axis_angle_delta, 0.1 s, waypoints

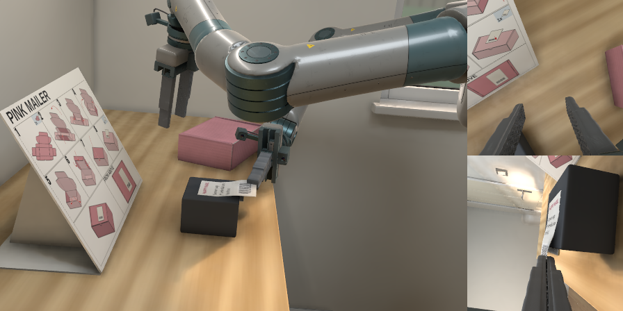R 488 266 85, -13 98 -16, 2 -16 -99, 0. L 703 233 182, 17 -14 -98, -1 -99 14, 60. Base. Camera 153 1226 475, 35 -88 -31, -92 -40 8

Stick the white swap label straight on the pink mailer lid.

right position: 0.8 0.2 3.7; rotation: -0.08 -0.25 -0.97 0.5; gripper: 0.0
left position: 0.8 -5.2 0.6; rotation: 0.03 0.92 -0.39 0.7
base: 0.0 0.0 0.0
